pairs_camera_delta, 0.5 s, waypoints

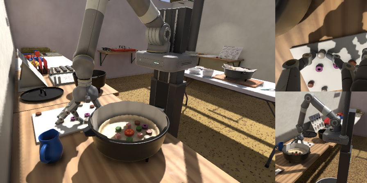R -251 132 763, -6 94 35, -93 7 -36, 32, tips 0 -29 176, 30 125 157, 0 26 178, -30 123 159. Base. Camera 439, 5 -93 -35

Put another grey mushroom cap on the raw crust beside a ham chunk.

position x=+0 y=+1 z=+0 rotation rx=-0.2 ry=+0.8 rz=+0.3 grip=-26 thumb thumb_x=+0 thumb_y=+7 thumb_z=+1 index index_x=+0 index_y=+0 index_z=+0 middle middle_x=+0 middle_y=-11 middle_z=+0 ring ring_x=+0 ring_y=+3 ring_z=-3
